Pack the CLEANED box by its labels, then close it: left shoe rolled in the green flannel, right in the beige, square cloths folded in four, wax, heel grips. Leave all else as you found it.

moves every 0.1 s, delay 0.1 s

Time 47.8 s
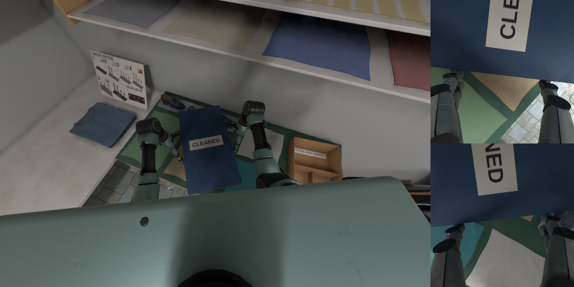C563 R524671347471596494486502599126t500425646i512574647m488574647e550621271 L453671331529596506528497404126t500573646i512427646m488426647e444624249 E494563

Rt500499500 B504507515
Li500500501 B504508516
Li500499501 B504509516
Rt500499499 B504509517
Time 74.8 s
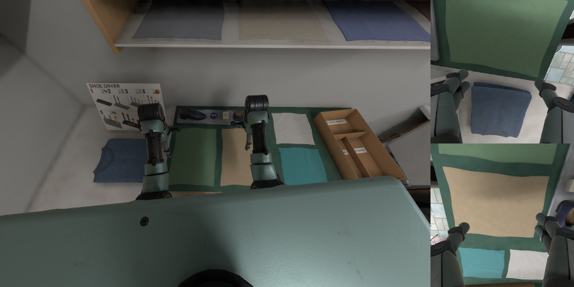C563 R538658342500600500490500600115t500434645i512565647m488566647e544621267 L444658333500600500511500401114t500566646i512434647m488435647e452621256 E494563

B501496471
B501497478
B501498487
B500499494
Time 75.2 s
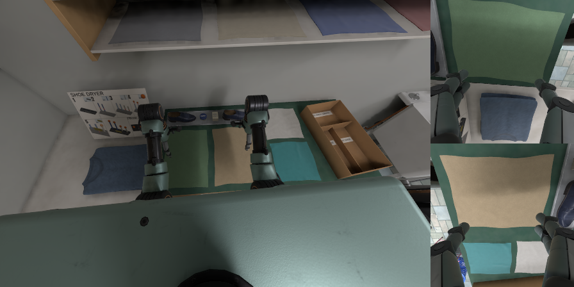C563 R538658342500600500490500600115t500434645i512565647m488566647e544621266 L444658333500600500511500401114t500566646i512434647m488435647e452621256 E494563

hold
hold
hold
hold
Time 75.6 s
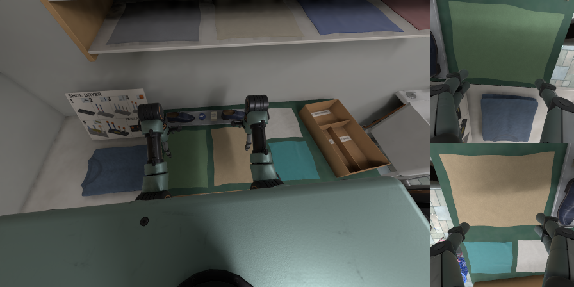C563 R538658342500600500490500600115t500434645i512565647m488566647e545621266 L444658333500600500511500401114t500566646i512434647m488435647e453621256 E494563

hold
hold
E508496
E520490
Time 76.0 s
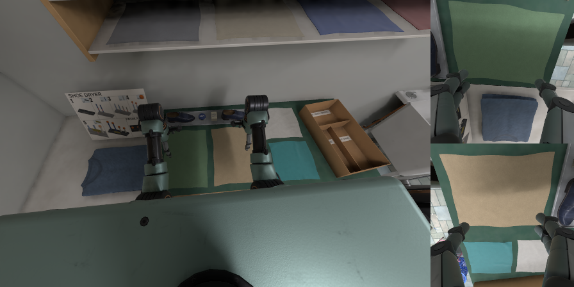C563 R538658342500600500490500600115t500434645i512565647m488566647e545621266 L444658333500600500511500401114t500566646i512434647m488435647e453621256 E494563

E526487
E521490
hold
hold
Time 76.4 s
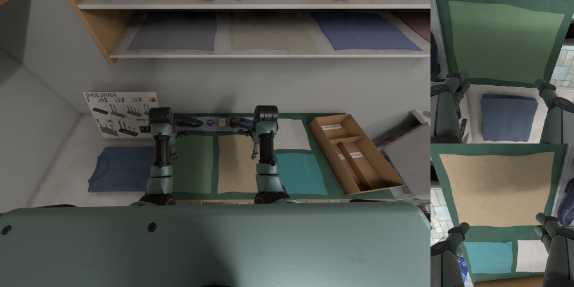C560 R548658338500600500499500600115t500434645i512565647m488566647e547622261 L453659337500600500502500400114t500566646i512434647m488435647e455622260 E499560

hold
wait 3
B502500500
B510498501
B525496502
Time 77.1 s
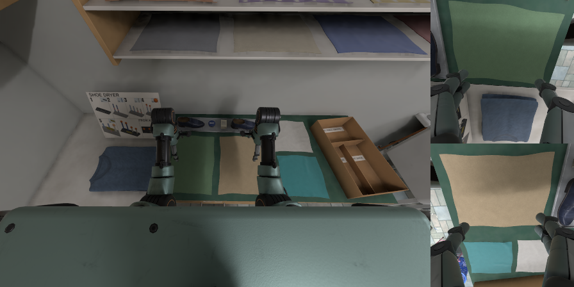C560 R549658337500600500500500600115t500434645i512565647m488566647e548622261 L454659337500600500501500400114t500566646i512434647m488435647e455622260 E500560

B540494503
B549493504
B552492505
B548492505
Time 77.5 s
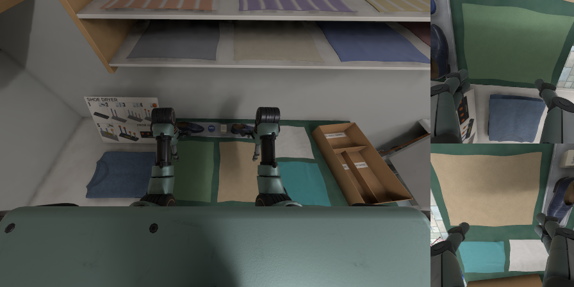C560 R549658338500600500500500600115t500434645i512565647m488566647e548622263 L454658338501600501501501400114t500566646i512434647m488435647e455622263 E500560

B540494504
B525496502
hold
hold
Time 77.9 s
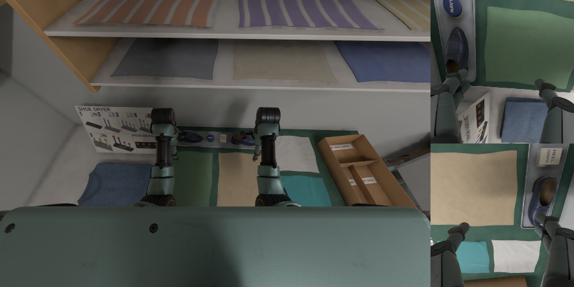C560 R549659336500600499500501600115t500434645i512565647m488566647e547622257 L454659335500600499501499400114t500566646i512434647m488435647e455622256 E500560

hold
hold
hold
hold
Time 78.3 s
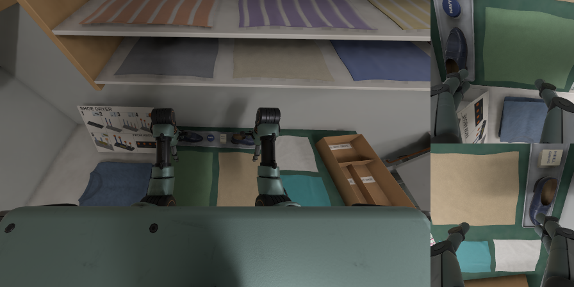C560 R549658338500600500500500600115t500434645i512565647m488566647e548622262 L454658337500600501501501400114t500566646i512434647m488435647e455622262 E500560

hold
hold
hold
hold
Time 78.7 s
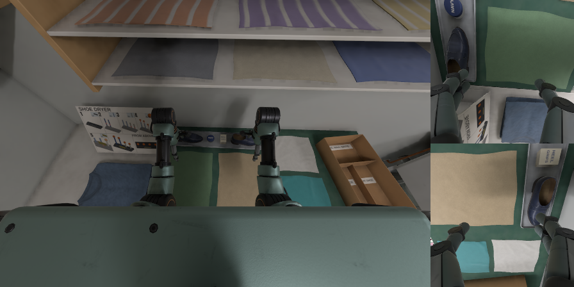C560 R549659337500600500500500600115t500434645i512565647m488566647e548622260 L454659337500600500501500400114t500566646i512434647m488435647e455622259 E500560

R499500503 L500500504
R499501510 L501501511
R498502517 L501502518
R497502522 L501502523
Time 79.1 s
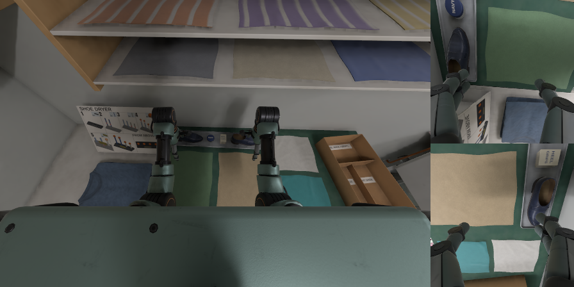C560 R549659339500600500500500600115t500434645i512565647m488566647e548622263 L454659339500600500501500400114t500566646i512434647m488435647e455622262 E500560

R495503526 L501503528
R495503529 L502503531
R494504532 L502503534
R495504533 L502503535
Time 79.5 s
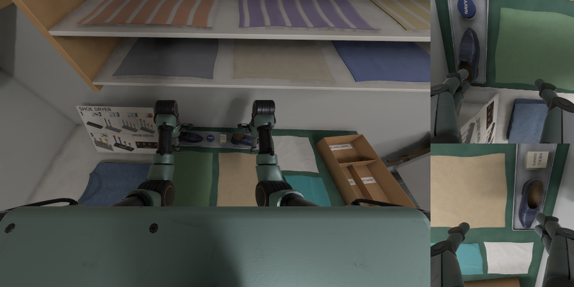C560 R547660349500600500500500600115t500434645i512565647m488566647e548618272 L455661350500600500501500400114t500566646i512434647m488435647e453618272 E500560

R495504533 L502503535
R495503531 L502503534
R496502527501499500500 L502503530
R497502522 L501502524
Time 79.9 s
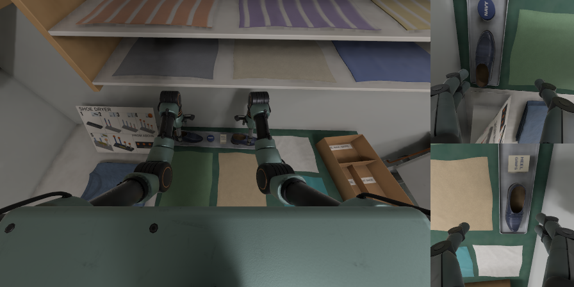C560 R545662363500600499500501600115t500434645i512565647m488566647e549611284 L455662365500600499501499400114t500566646i512434647m488435647e451610285 E500560

R497501517 L501501517
R498500511 L501500512
R499499505 L500499506
R500499501
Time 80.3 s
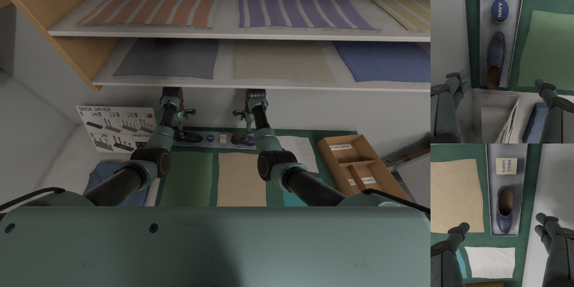C560 R543664371500600500499500600115t500434645i512565647m488566647e550605291 L456664373500600500501500400114t500566646i512434647m488435647e450603293 E500560

hold
hold
hold
hold
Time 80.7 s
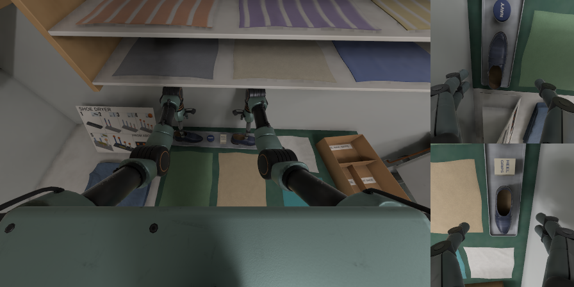C560 R543664372500600500499500600115t500434645i512565647m488566647e550604292 L456664374500600500501500400114t500566646i512434647m488435647e450603294 E500560

R502500499t500509500i500492500m500492500 L499500501500501501500t500491500i500507500m500507500
R504501499500501500500t500513500i500489500m500489500 L498501502500502500500t500488500i500511500m500511500
R506502499500502500500i500489500m500489500 L497501504500503500500t500489500i500511500m500511500
R508502500500503500500t500507500i500496500m500496500 L495502505500503500500t500494500i500509500m500509500
R509503500500503500500t500504500i500496500m500496500 L495502506500503500500t500496500i500504500m500504500
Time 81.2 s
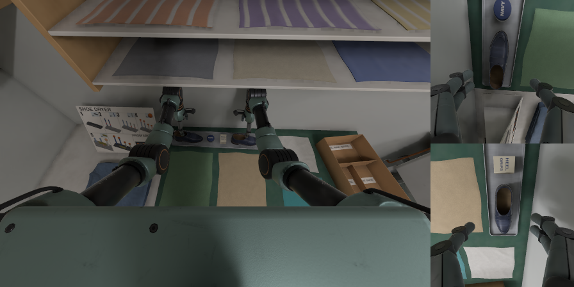C560 R545664372500600500501500600094t500445645i512555647m488556647e551604292 L455664375500600500499500400095t500556646i512444647m488444647e450601295 E500560

R509503500t500496501i500498500m500498500 L495503506500503500500t500501500i500499500m500499500
R507502499500502500500t500504501i500490500m500490500 L496502504t500499501i500505500m500506500
R505501499t500502500i500498500m500497500 L497501503501502500500t500501500i500502500m500502500
Rt500509500i500494500m500494500 Lt500495500i500504500m500504500
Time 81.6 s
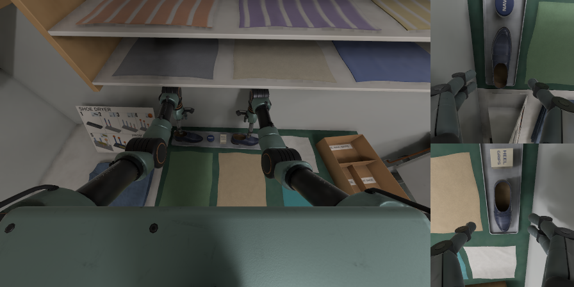C560 R548666372500600500504500600089t500445646i512551647m488551647e553604293 L453666378500600500495500400089t500554646i512448647m488448647e448598299 E500560

R501499498t500500499i500502500m500502500 Lt500483499i500511500m500511500
L500498499500500500500t500497500i500502500m500502500
Lt500504499i500497499m500497499
hold
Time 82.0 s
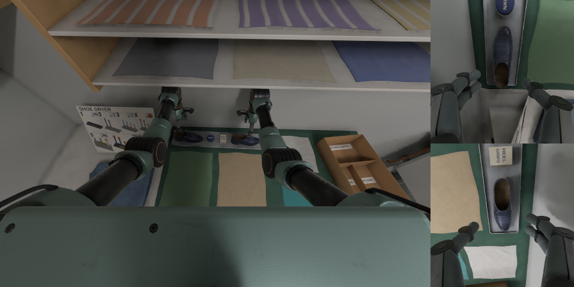C560 R549666373500600500505500600082t500450646i512549647m488549647e553604293 L453666379500600500494500400070t500543646i512456647m488456647e448597299 E500560

Li500496500m500495500
Lt500501500
L499499497
R499498498 L500499496
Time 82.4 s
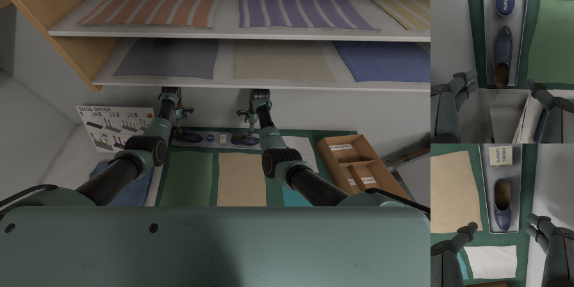C560 R549666372500600500505500600085t500448645i512550647m488550647e553604293 L453666379500600500494500400085t500552645i512449647m488449647e448597299 E500560

hold
L500498498
hold
hold
R500501499 L500501499
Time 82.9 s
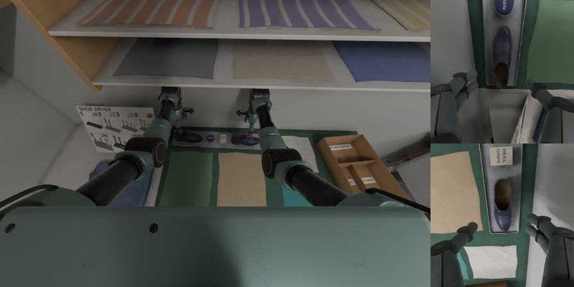C560 R549666372500600500505500600085t500448645i512550647m488550647e553604292 L452666378500600500494500400085t500552646i512449647m488449647e448598299 E500560

R500507499e501506502 L500506498e500504503
R500515499e501515502 L500514498e500514503
R500522498e501521502 L500523498e500520503
R500526499e501521502 L500527499e500518504
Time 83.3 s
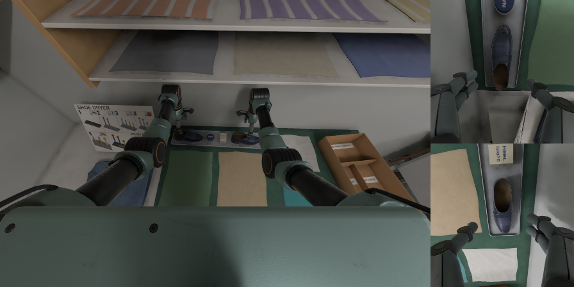C560 R549666373500600500505500600085t500448645i512550647m488550647e553603293 L452666378500600500494500400085t500552646i512449647m488449647e448596299 E500560

R500526499e501521502 L500525499e500518504
R500524499e501521502 L500523498e500519503
R500522498e501522502 L500522498e500520502
R500521498e501521502 L500521498e500520502
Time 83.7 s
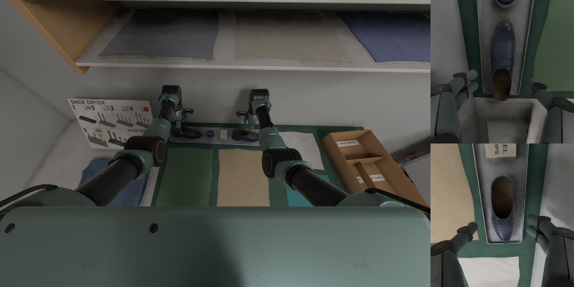C560 R548668372500600500505500600085t500448645i512550647m488550647e553603293 L452668378500600500494500400085t500552646i512449647m488449647e448596299 E500560

R500517499e501520502 L500517498e500519502
R500513499e501519502 L500512498e500519501
hold
hold
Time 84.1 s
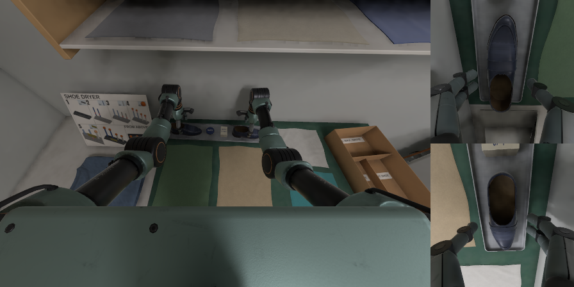C560 R549666372500600500505500600085t500448645i512550647m488550647e553604293 L452666378500600500494500400085t500552646i512449647m488449647e448597299 E500560

hold
L500500498
hold
L500500499
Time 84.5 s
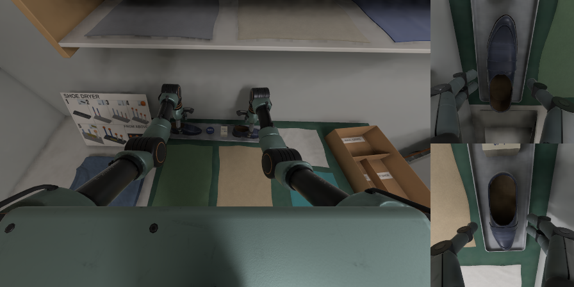C560 R549666373500600500505500600085t500448645i512550647m488550647e553604293 L453666378500600500494500400085t500552646i512449647m488449647e448597299 E500560

R500501499 L500501499
R500504499 L501504498
R500507498 L502506498
R500509498501501501500 L503509498
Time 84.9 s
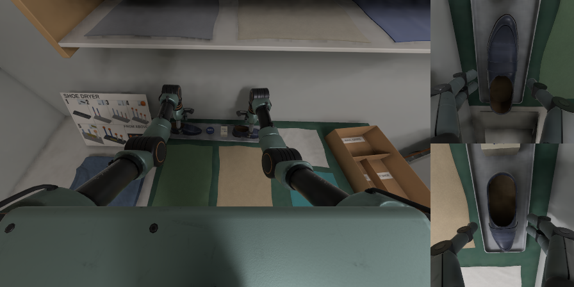C560 R548667373500600500505500600085t500448645i512550647m488550647e553604293 L453668378500600500494500400085t500552646i512449647m488449647e448597299 E500560

R500511499 L503511499
R500513499 L503512499
R500512499500500500500 L503511499
R500509499 L503509499
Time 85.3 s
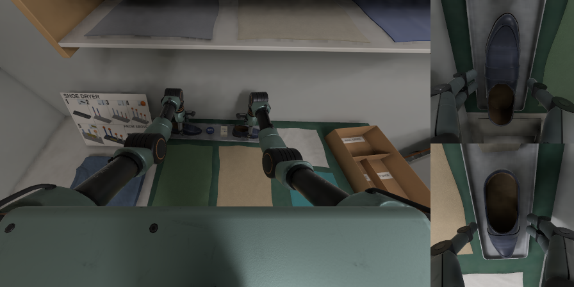C560 R548672373500600500505500600085t500448645i512550647m488550647e553604293 L454672379500600500494500400085t500552646i512449647m488449647e448595301 E500560

R500506499 L502507498
R500504499 L501503498
hold
L500500497
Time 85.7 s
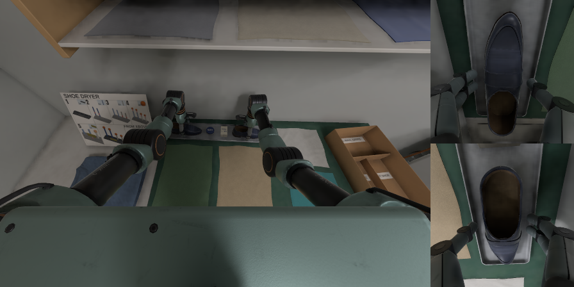C560 R548676373500600500505500600085t500448645i512550647m488550647e554603294 L455675379500600500494500400085t500552646i512449647m488449647e448592303 E500560

hold
hold
Rt500507500i500495500m500495500 L500498498t500493500i500505500m500505500
Rt500513500i500489500m500489500 Lt500487500i500511500m500511500
Ri500489500m500488500 Li500511500m500511500
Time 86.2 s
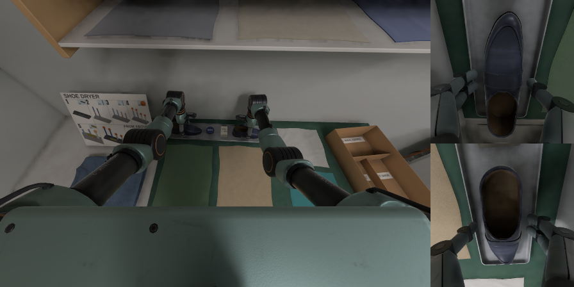C560 R548675373500600500505500600083t500449645i512549647m488549647e554603294 L455676379500600500494500400083t500550646i512450647m488450647e449592303 E500560

Ri500489500m500488500 Li500512500m500512500
Rt500505500i500488500m500488500 Lt500497500i500512500m500512500
Rt500511500i500488500m500500499 Lt500502500i500512500m500512500
Rt500508500i500494499 Lt500499500i500501500m500500499
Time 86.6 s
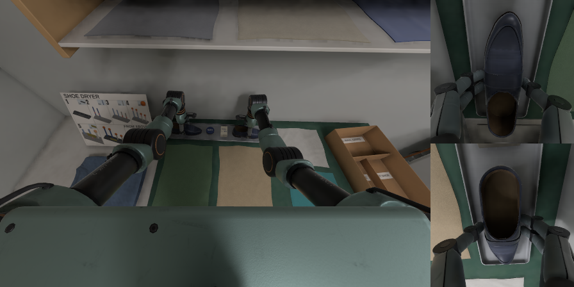C560 R548675373500600500505500600058t500461645i512536647m488537647e554603294 L455676379500600500494500400059t500540646i512463647m488464647e448592303 E500560

Rt500504499i500498499m500496499 Lt500491499i500503499m500501499
Rt500510498i500492498m500490499 Lt500483497i500506498m500504498
Rt500515496i500487497m500486498 L500498498t500482497i500510498m500510498
Rt500515497 Lt500485497i500512498
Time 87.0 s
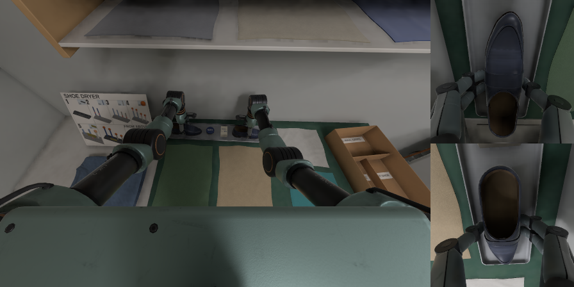C560 R548675373500600500505500600055t500463646i512535647m488536646e554603294 L455676379500600500494500400056t500538645i512464647m488466646e449592303 E500560

Rt500516496i500486497m500487498 Lt500484497i500515497m500513498
Rt500516497
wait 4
L500497497
hold
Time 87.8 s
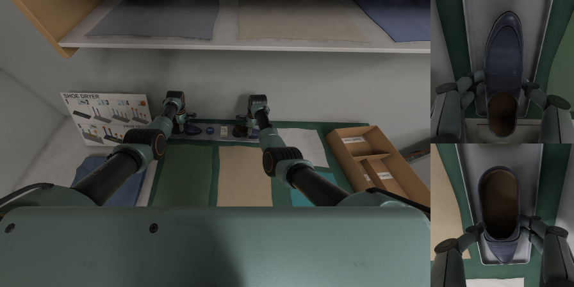C560 R548675373500600500505500600054t500463645i512534646m488536646e554603294 L455676379500600500494500400055t500538645i512464647m488467646e449592303 E500560

hold
L500497498
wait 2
R500496498e500494503 L500495498e500493503
R500489498e500487503 L500488498e500486503
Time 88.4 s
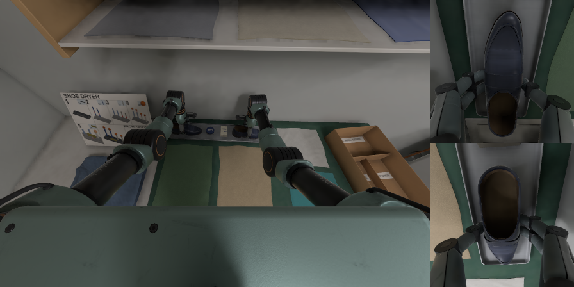C560 R548675373500600500505500600054t500463645i512534646m488536646e554603294 L455676379500600500494500400055t500538645i512464647m488467646e449593303 E500560

R500480499e500479503 L500479498e500479503
R500472498e500476502 L500472497e500478500
R500470498e500476502 L500470496e500479499
R500473498e500476502 L500472496e500477501
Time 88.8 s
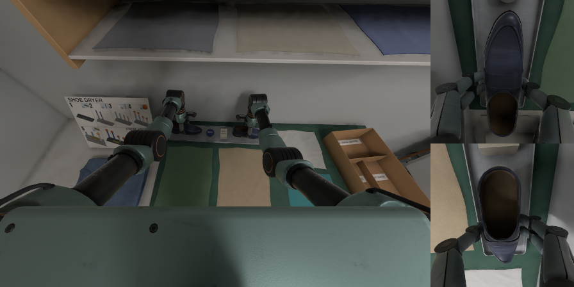C560 R548674372500600500505500600054t500463645i512534646m488536646e554605293 L455674379500600500494500400055t500538645i512464647m488467646e449594302 E500560

R500476498e500475503 L500475497e500474503
R500477498e500475503 L500477498e500473504
R500480499e500475504 L500479498e499472505
R500485499e500476505 L499484498e499471507
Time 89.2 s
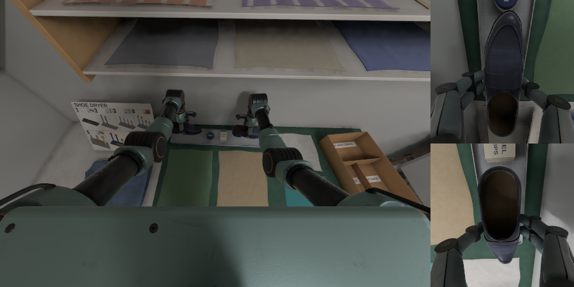C560 R548674372500600500505500600054t500463645i512534646m488536646e554605293 L455674379500600500494500400055t500538645i512464647m488467646e449595301 E500560

hold
hold
hold
hold
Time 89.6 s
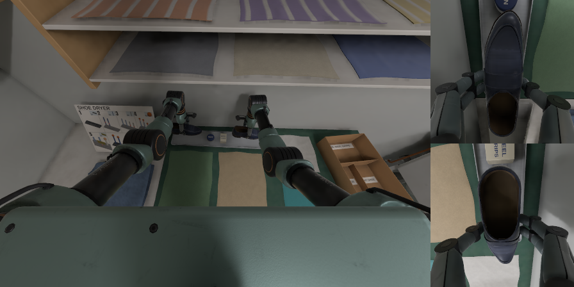C560 R548676373500600500505500600054t500463645i512534646m488536646e554603294 L455676379500600500494500400055t500538645i512464647m488467646e448592303 E500560

L500497497
B498500500
B490501500
B477502500
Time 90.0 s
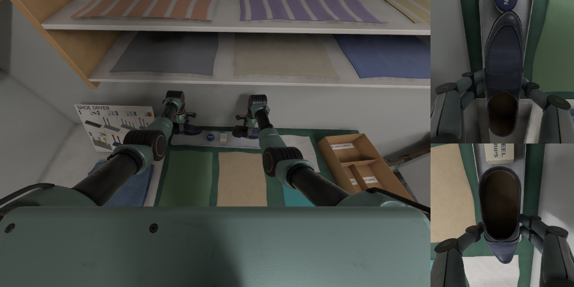C560 R548676372500600500505500600054t500463645i512534646m488536646e554603293 L455676379500600500494500400055t500538645i512464647m488467646e448593302 E500560

B462504500
B450505500
B441506500
B436506500
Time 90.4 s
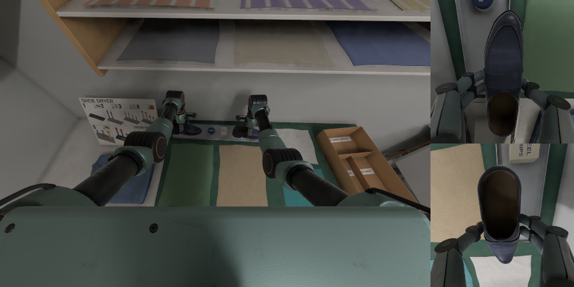C560 R548676371500600500505500600054t500463645i512534646m488536646e554604294 L455676378500600500494500400055t500538645i512464647m488467646e449594303 E500560

B434506499
B439506499
B444506500
B454505500
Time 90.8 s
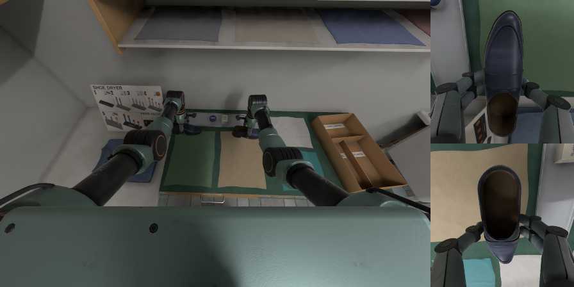C560 R548675373500600500505500600054t500463645i512534646m488536646e554604297 L455675379500600500494500400055t500538645i512464647m488467646e449593306 E500560

B466503500
B479502500
hold
hold
